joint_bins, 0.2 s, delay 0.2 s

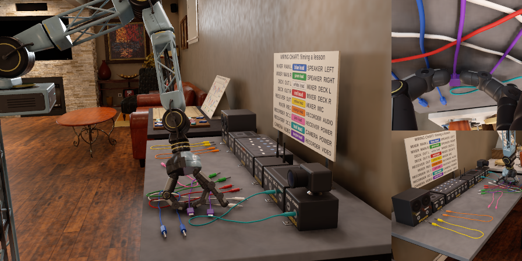R joints 4 64 -28 111 8 -1 -9, 571 -387 9, 1 -44 -90, 97 -22 13, 12, tips 0 -22 159, 30 109 168, 0 14 161, -30 101 174. Torso joints 643. Camera 284 -1398 469, 29 94 -20, 95 -30 -3

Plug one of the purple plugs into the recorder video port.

128 126 127 129 128 129 128 0 128 128 128 128 127 129 128 128 128 128 128 128 128
